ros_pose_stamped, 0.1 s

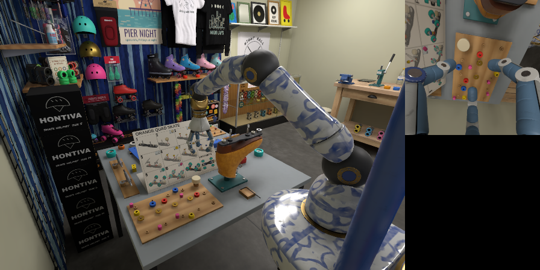R 580 132 989, -2 0 -100, -94 34 1, 56, tips 0 -37 147, 31 18 147, -31 18 147. Base. Camera -149 567 1424, 78 -48 -40, -52 -85 0
pose: {position: {x: 0.5804, y: 0.1322, z: 0.9891}, orientation: {x: 0.574, y: -0.819, z: -0.003, w: 0.007}}
gripper: {position: 0.0560}
thumb: {thumb_x: 0.0000, thumb_y: -0.0369, thumb_z: 0.1465}
index: {index_x: 0.0306, index_y: 0.0177, index_z: 0.1468}
middle: {middle_x: -0.0310, middle_y: 0.0178, middle_z: 0.1467}
base: {forward: 0.0000, left: 0.0000, turn_left: 0.000}

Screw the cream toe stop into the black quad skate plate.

pose: {position: {x: 0.5934, y: 0.1372, z: 0.9278}, orientation: {x: 0.634, y: -0.774, z: 0.000, w: 0.002}}
gripper: {position: 0.0576}
thumb: {thumb_x: 0.0000, thumb_y: -0.0374, thumb_z: 0.1467}
index: {index_x: 0.0316, index_y: 0.0184, index_z: 0.1471}
middle: {middle_x: -0.0317, middle_y: 0.0187, middle_z: 0.1471}
